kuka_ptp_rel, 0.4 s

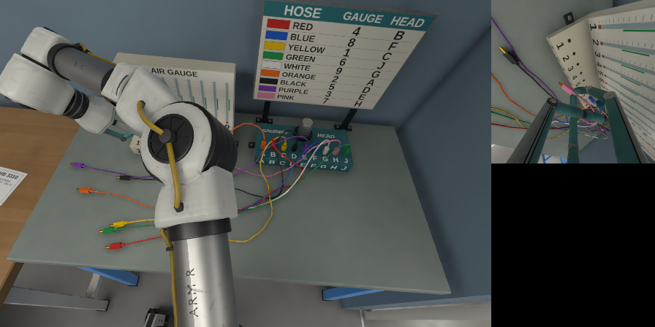R joints 117 -7 -109 59 -90 97 -64, 651 75 126, 31 -42 -85, 48 -71 52, 35, tips 0 53 154, 8 5 201, -8 5 201. Torso joints 262. Base. Camera 236 -191 692, 54 -1 -84, 7 -100 6

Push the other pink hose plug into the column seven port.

PTP_REL {A1 6.44, A2 5.25, A3 -10.05, A4 25.78, A5 -17.67, A6 -7.98, A7 5.94}
GRIP(19.7)
